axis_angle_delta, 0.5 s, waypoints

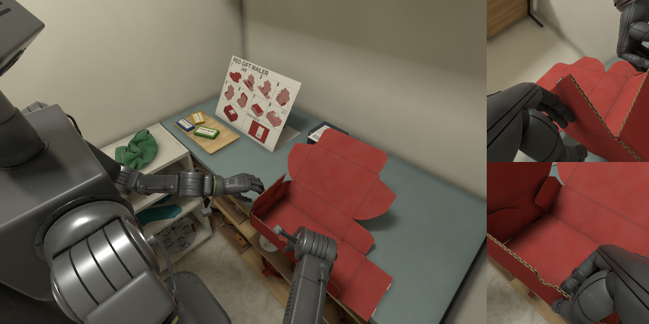R 414 -245 824, -28 33 -90, 95 21 -22, 0, tips 13 26 103, 17 36 103, 5 37 102, -10 35 100, -23 40 92. L 440 -83 879, 49 -26 -83, -67 49 -55, 30, tips 13 -18 104, 18 -59 105, 4 -61 106, -10 -62 102, -23 -63 92. Base. Camera 124 -425 1488, 45 55 -70, 74 -67 -6

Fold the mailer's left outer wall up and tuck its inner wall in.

right position: -0.1 0.1 -0.2; rotation: -0.01 0.78 0.62 0.5; thumb: 0.0 3.3 -1.6; index: -0.3 -2.3 -1.6; middle: -0.1 -0.5 -0.3; ring: 0.0 -0.2 -0.1; little: 0.0 0.1 0.1
left position: 2.1 -1.6 -0.4; rotation: 0.39 0.12 -0.91 24.5; gripper: 3.2; thumb: 0.0 0.0 0.0; index: 0.0 -0.5 0.0; middle: 0.0 0.0 -0.1; ring: 0.0 0.0 0.0; little: 0.0 0.1 0.0
base: 0.0 0.0 0.0
